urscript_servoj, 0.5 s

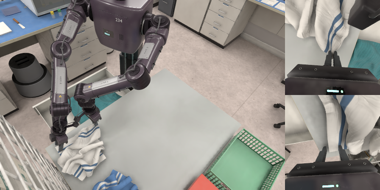R joints 72 -4 -123 28 -47 0 -17, 671 -92 797, 34 -9 -94, 45 89 8, 39. L joints 78 7 -110 73 -70 -9 138, 476 29 835, 3 10 -99, -34 -94 -11, 6. Torso joints 805. Base. Camera 881 433 1816, -58 -19 -79, -39 92 7
servoj([1.2585, -0.0774, -2.1540, 0.4934, -0.8172, -0.0076, -0.3033]) # right
rq_move(165) # right
servoj([1.3623, 0.1142, -1.9273, 1.2654, -1.2269, -0.1609, 2.4065]) # left
rq_move(242) # left
set_torso([0.805])
set_base([0.000, 0.000, 0.0000])

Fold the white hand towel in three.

servoj([1.2454, -0.0900, -2.1495, 0.4639, -0.7880, 0.0076, -0.3118]) # right
rq_move(217) # right
servoj([1.3625, 0.1133, -1.9274, 1.2631, -1.2272, -0.1594, 2.4045]) # left
rq_move(239) # left
set_base([0.000, 0.000, 0.0002])
